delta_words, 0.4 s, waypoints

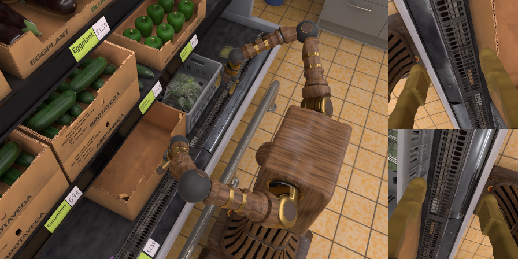R 198 1248 1152, -13 99 6, 88 14 -46, 60. L -35 1261 704, -12 99 7, -88 -14 46, 60. Camera 1493, 3 81 58, 100 -4 0

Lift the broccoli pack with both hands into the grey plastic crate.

done
